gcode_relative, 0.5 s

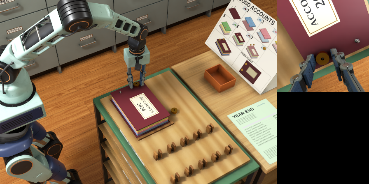R 512 -85 101, -2 0 -100, -98 21 2, 36. Base. Camera -63 -1075 1285, 34 58 -74, 86 -51 0

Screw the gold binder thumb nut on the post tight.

G91 G1 X0.5 Y-0.5 Z-0.5 A0.4 B-0.8 C58.9 S35.9
